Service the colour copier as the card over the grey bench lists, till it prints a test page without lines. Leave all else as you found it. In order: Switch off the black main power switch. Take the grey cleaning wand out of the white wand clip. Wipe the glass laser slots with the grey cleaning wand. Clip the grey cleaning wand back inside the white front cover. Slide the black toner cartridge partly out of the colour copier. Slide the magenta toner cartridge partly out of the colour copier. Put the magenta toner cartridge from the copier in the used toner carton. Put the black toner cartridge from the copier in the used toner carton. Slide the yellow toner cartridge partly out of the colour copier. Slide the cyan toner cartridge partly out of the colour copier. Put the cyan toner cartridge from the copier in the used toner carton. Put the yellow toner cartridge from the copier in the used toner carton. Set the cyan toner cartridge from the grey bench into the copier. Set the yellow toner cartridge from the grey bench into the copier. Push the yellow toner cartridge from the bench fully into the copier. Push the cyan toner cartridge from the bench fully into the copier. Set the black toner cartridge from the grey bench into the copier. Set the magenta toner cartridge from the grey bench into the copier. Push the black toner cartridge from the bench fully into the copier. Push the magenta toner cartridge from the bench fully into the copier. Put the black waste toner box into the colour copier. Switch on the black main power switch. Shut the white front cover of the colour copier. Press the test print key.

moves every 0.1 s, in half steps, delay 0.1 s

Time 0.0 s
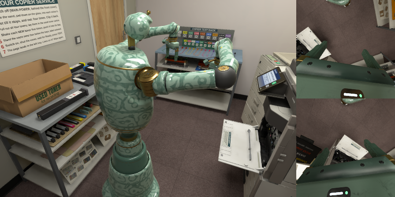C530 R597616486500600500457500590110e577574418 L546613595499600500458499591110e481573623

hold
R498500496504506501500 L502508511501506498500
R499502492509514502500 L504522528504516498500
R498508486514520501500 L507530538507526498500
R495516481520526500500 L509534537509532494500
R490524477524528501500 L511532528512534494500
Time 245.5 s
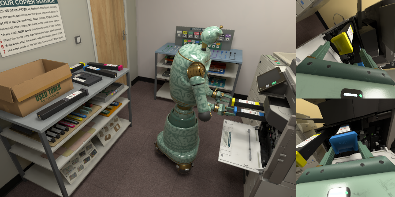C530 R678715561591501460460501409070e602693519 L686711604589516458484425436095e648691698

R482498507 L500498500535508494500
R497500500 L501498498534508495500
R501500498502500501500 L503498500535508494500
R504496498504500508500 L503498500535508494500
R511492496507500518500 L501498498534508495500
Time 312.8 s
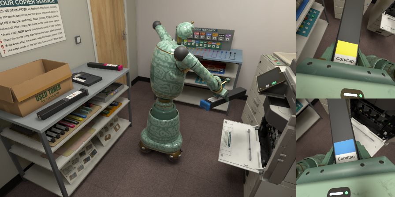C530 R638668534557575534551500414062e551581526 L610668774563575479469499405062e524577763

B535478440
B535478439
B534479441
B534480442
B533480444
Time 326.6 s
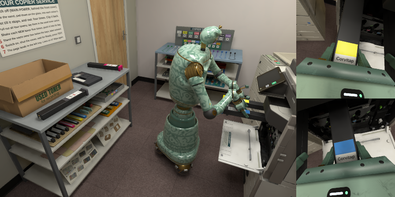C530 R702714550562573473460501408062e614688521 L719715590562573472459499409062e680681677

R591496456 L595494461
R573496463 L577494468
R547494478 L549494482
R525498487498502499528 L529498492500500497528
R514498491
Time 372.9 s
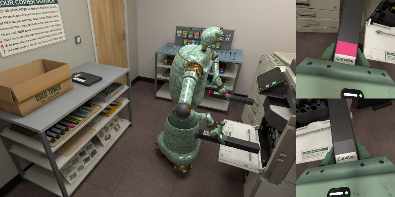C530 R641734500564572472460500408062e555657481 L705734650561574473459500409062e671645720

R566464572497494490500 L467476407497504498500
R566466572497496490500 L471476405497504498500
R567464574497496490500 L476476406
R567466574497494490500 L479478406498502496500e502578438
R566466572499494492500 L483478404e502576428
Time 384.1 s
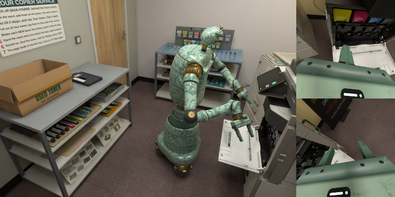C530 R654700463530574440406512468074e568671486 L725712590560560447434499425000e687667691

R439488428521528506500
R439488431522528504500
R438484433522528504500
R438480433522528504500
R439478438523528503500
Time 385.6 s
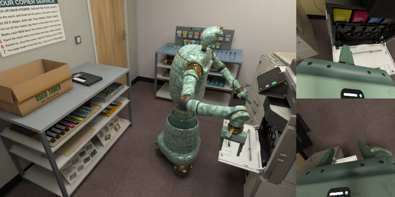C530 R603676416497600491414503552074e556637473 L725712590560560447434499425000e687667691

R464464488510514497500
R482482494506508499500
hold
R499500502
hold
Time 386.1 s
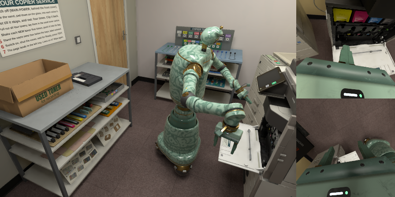C530 R594668413499600500422499562074e558633472 L725712590560560447434499425000e687667691

hold
hold
B498500496
B495501489
B492501482
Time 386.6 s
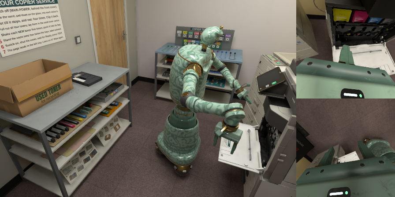C530 R593668413499600500422499562074e557633473 L725712589559560446433499425000e687667690

B488502474
B485502467
B482503460
B479504454
L499500502 B476504447
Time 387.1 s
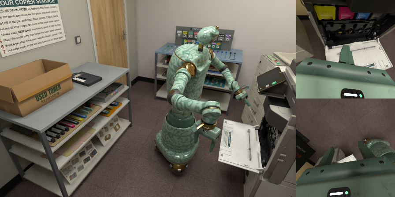C530 R566668418499600500429499570074e536632481 L716712579553560440426499433000e689667683

B474504441
B471505435
B469506432
B467506429
B465507423
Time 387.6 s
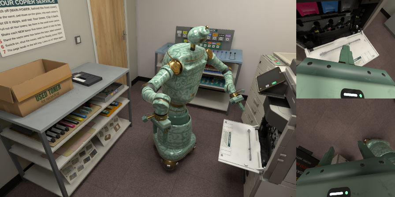C530 R510668437499600500447499585074e496633505 L694712559538560430412499452000e691667667

B464507420
B464507420
B464507419
B463508418
B463508417
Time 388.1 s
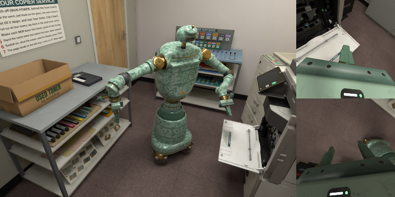C530 R447668482499600501475499597074e454633550 L659712543515560421402499480000e689667647

B463507418
B464507420
B465507423
B466507424
B468506429
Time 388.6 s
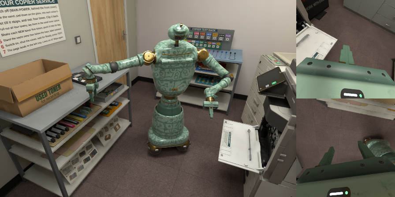C530 R399668544500600501506499600074e427633608 L619713538491560421401499511000e680667627

B469506432
B472505438
B475504444
B477504450
B480504456
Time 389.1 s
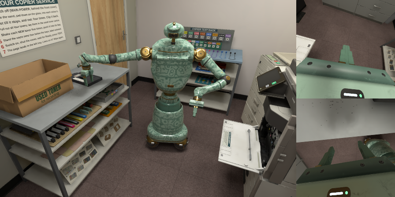C530 R376667604500600501530499595074e418632658 L588712543471560425407499536000e668667614

B483503462
B486502469
B489501476
B493501484
B496501491
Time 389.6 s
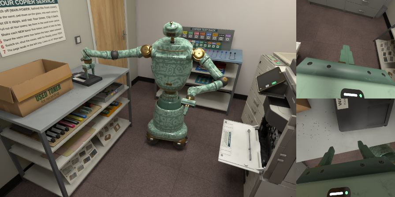C530 R370668638500600501543499590074e419633686 L571712549461560430412499548000e661667609

B501496496
B507485494
B513471489
B517459483
B519454481
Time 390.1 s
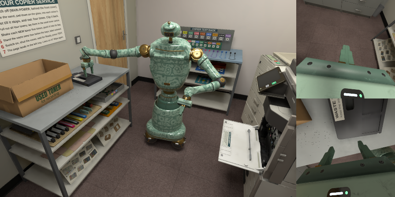C530 R362667644499600501546499589074e413632691 L561712548459560431414499551000e652667605

B518456482
B515465486
B510479491
hold
hold
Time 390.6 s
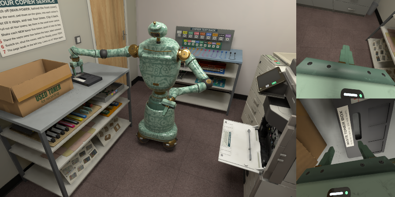C530 R337668653500600501551499586074e391633696 L529712546455560434417500556000e625667597

R504494501
hold
hold
hold
hold
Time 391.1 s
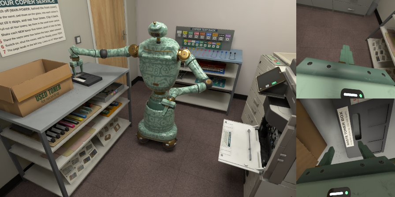C530 R337668653500600501551499586074e391633696 L530712546455560434417499556000e625667597

R493518512
R485540524
R481554531
R481558531
R486558525499502502500
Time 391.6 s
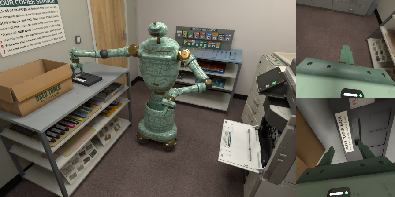C530 R335675657500600501551499586074e392634699 L530712546455560434417499556000e625667597

R493552512
R496546505500500500500
R499540502
R500530500
R502520501
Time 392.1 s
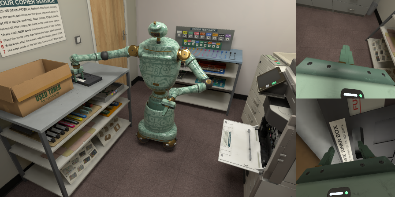C530 R332689661500600501552499586074e393639700 L530712546455560434417499556000e625667597

R502510501
hold
hold
R500498500500500500460
R500498500500500500460
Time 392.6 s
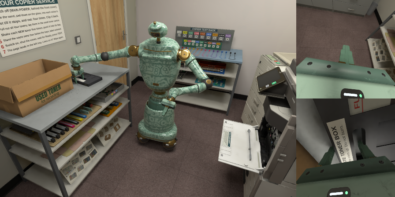C530 R333692661500600501552499586074e393640700 L530712546455560434417499556000e625667597

R502498501500500500460
R500500503500500500490
R500498503500500500490
R502498501500500500490
hold
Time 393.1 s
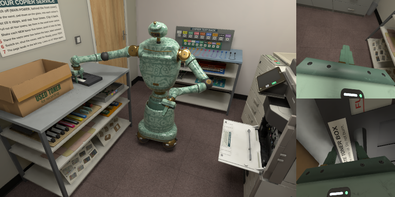C530 R332692661500600501552500586054e393640700 L530712546455560434417499556000e625667597

hold
hold
hold
R511472496
R524444488
R541430473501502498500
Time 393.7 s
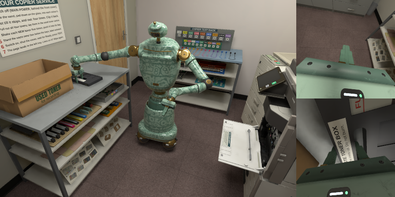C530 R333691660500600500552500586054e393639701 L530712546455560434417499556000e625667597

R555428454501504498500
R563444437501504498500
R569462429500506497500
R571470423497506498500
R571472423496506499500
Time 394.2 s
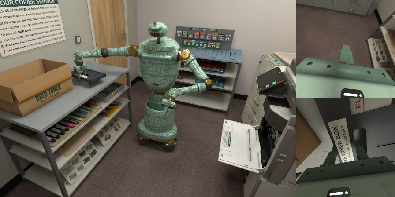C530 R347676646500600499556500583054e392632702 L530712546455560434417499556000e625667597

R572472422496506499500
R574474423494506498500
R574474423492506501500
R575476424492506504500
R578478426492506504500
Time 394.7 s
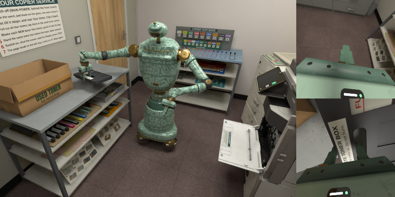C530 R366670625499600493562506578054e392637693 L530712546455560434417499556000e625667597

R577478428489504504500e503520452
R579480429485504506500
R583482430486504509500
R584484433484504511500
R585488434482504514500
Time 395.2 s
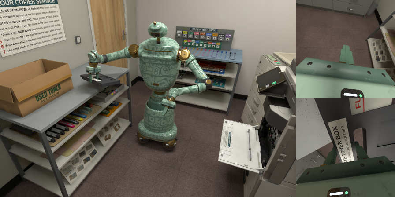C530 R387666605490598482566520573054e393642681 L530712546455560434417499556000e625667597

R585492441478502516500e518530451
R586494443475500519500
R583498450476500522500
R578502456476498522500
R572504464476498522500
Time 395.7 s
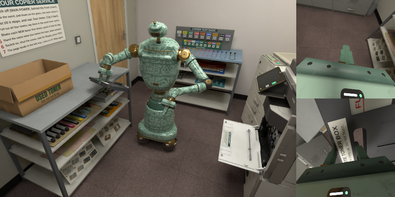C530 R410665588471588462562548563054e397650667 L530712546455560434417499556000e625667597

R566506470476498522500e532546464
R562510474475496523500
R559512479475494523500
R556514482476494522500
R551516486476494522500
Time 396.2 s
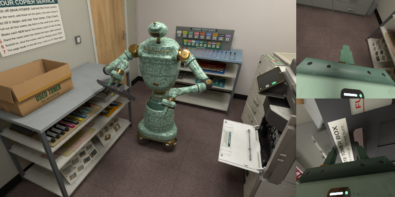C530 R427668579455567441546574548054e406662659 L530712546455560434417499556000e625667597

R548518489474494521500
R547520491473492522500
R543524493476490522500
R540526493476490522500
R540532493474490521500
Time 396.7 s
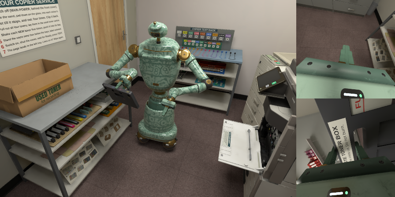C530 R440674576448539424527592529054e412669658 L530712546455560434417499556000e625667597

R538534493474488521500
R536540492474486521500e506504495
R533546490475484519500e507502490
R531554483477480517500e510504490
R524560478479478517500e512506487
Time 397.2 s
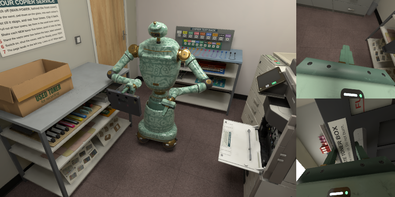C530 R450685573453508412507600505054e414672657 L530712546455560434417499556000e625667597

R517556478486482512500e514504485
R509542482492488507500e512502487
R504520491496494505500
R501504498
hold
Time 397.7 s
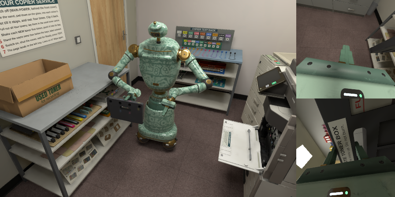C530 R455698567466493406499600493054e418673654 L530712546455560434417499556000e625667597

R499496502499500502500
hold
B502501506
R500496500 B505504516
B508507528
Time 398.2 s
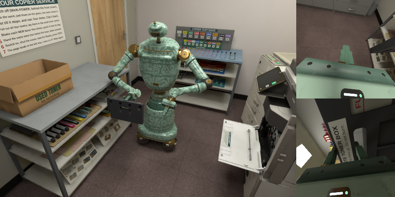C530 R456698566468493406498600493054e418673653 L532712545456560433416500555000e625667598

B511510540
B514513550
B516515558
B518517565
B520519571
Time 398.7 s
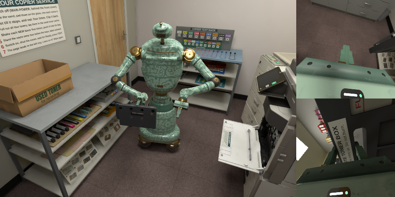C530 R484698545485493401500600493054e428673627 L561713538468560426408499539000e642667606

B520519575
B521520577
B521520577
B520520575
B519519570
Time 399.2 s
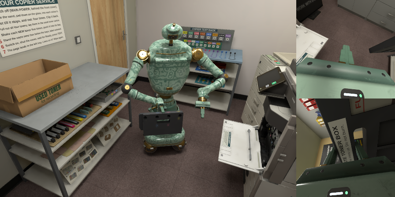C530 R534698523514493401502600493054e457673587 L610713539491560421401499511000e668667626

B518517566
B516514558
B514513551
B512510540
B509507530
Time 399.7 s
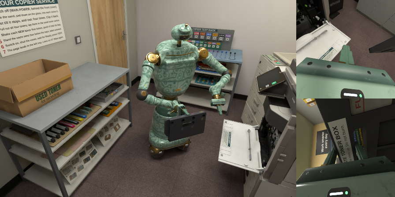C530 R576698517536493407503600494054e489673560 L647713549509560420401499489000e685667649

B505505518
B502502507
B502500506
B505499514
B509499524
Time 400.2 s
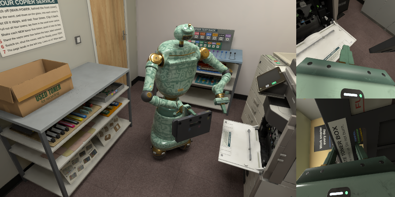C530 R586698517541493409504600494054e499673554 L656712553513560421401499483000e688667655

B513500534
B517500542
B519499549
B521499556
B523499562
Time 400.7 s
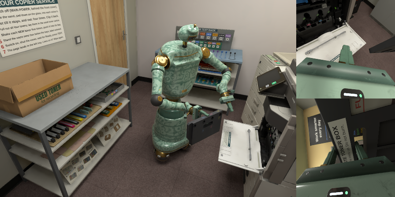C530 R611698514554493416505600494054e517673539 L674713561525560424405499468000e690667666

B525500566
B526500568
B527500569
B527499569
B526499568
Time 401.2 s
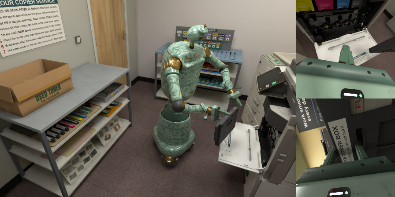C530 R652698520574493433506600496054e553673520 L701712581544560433417499445000e690667686

B525500565
B523500561
B521499555
B518499548
B515499540
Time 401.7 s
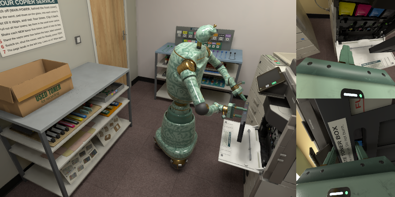C530 R687698534587493452507600497054e592673511 L721712604558560445432499427000e685667705

B512500532
B509500523
B505500513
hold
hold
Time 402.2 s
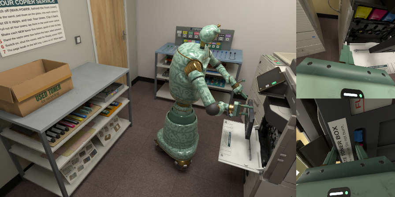C530 R700698541591493460507600498054e610673510 L727713615563560451439499421000e682667713

hold
hold
hold
R499504502e484522505 L499506502e500508500
R499520502500500500500e463556512 L499522502e503522500
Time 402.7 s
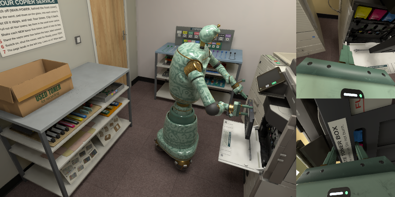C530 R700698541591493460507600498054e610673510 L727713615563560450438499421000e682667713

R499538502e452582517 L498538499e506538499
R499548502500500500500e453590522 L500548500502500501500e506548499
R499550502e459584524 L500550500e504548501
R497544500e466574522 L497546500e504546501
R497538500e474566518 L497540500e506544502
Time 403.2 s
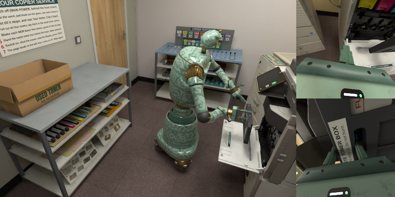C530 R700711541591494460506600498054e600693515 L727725615562561451438499421000e683677712

R498536503e477564517 L500538500e506544502
R498534503e477562520 L502536501e506544502
R499534502e476562522 L499536502e505544504
R499532502e472562527 L497534500498500499500e505544504
R499524502e473562529 L498526499e508540503
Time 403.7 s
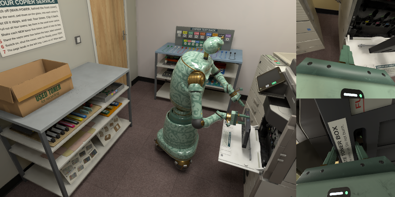C530 R700722541591493460506600498054e593710521 L726736615562561451439499421000e684689713

Re473550532 L500510500e508528503
R497496500500500497500e481526525
hold
L497498500
hold
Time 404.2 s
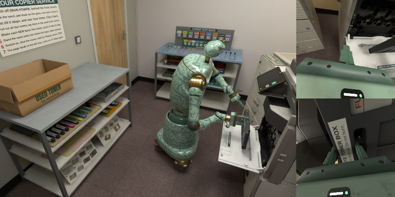C530 R700724541591493460507600498054e588721527 L727738615563560451439499421000e685695713

hold
R514500491498500499500
R539502479498500496500
R562506464496502495500
R577508455496502495500
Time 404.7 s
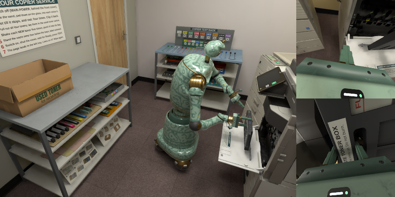C530 R706725538591491460509600497054e591720527 L726738615563560451439499421000e685695713

R585512451496500495500
R588516454496500495500
R581518459
R571520466498502499500
R550518478
